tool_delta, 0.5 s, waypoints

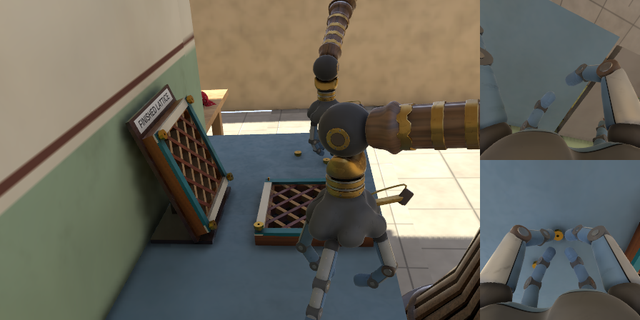R 243 654 1449, 0 100 0, -82 0 -57, 34, tips 0 -27 179, 26 0 179, 0 27 178, -27 0 178. L 135 543 641, 0 100 0, 85 0 -53, 33, tips 0 26 163, 146 0 157, 0 -26 162, -146 0 158. Base. Camera 713, -4 42 91, 100 9 0

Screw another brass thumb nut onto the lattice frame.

R495497520500500499501t500501500m500500500r500500500 L500500500500500500501t500499500i500500500m500501500r500500500 B500500500
